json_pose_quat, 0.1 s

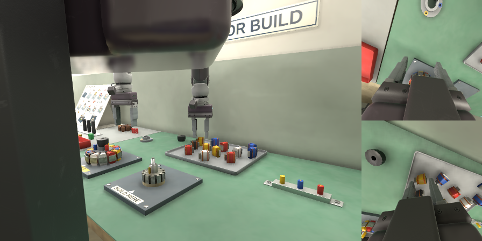R 600 -195 53, 0 0 -100, -12 -99 0, 37. L 562 105 111, 0 0 -100, -32 -95 0, 71. Base. Camera -258 -197 259, 98 10 -17, 9 -100 -2
{"right": {"position": [0.600, -0.195, 0.053], "rotation": [0.001, 0.998, -0.059, 0.000], "gripper": 0.037}, "left": {"position": [0.562, 0.105, 0.111], "rotation": [0.002, -0.987, 0.162, 0.003], "gripper": 0.071}, "base": [0.000, 0.000, 0.000]}

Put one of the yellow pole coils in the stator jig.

{"right": {"position": [0.599, -0.193, 0.048], "rotation": [0.003, 0.998, -0.061, 0.000]}, "left": {"position": [0.562, 0.105, 0.110], "rotation": [0.001, -0.987, 0.163, 0.003]}}
